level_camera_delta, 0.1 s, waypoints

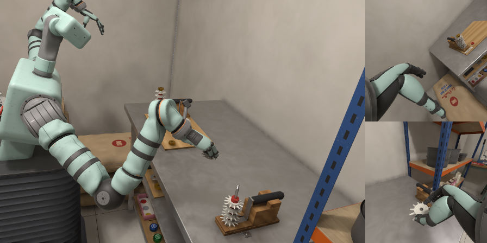R 137 444 730, 46 76 46, 70 1 -71, 18, tips 13 18 105, 12 60 106, 6 37 54. L -444 245 1482, 0 100 0, -92 0 -38, 81, tips 13 10 103, 18 -89 104, 3 -89 105. Base. Camera 619, 5 43 90, 99 -11 0

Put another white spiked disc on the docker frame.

R511491451500501499485t500508498i501492498m500500500 L500500501500500500500 B499500500
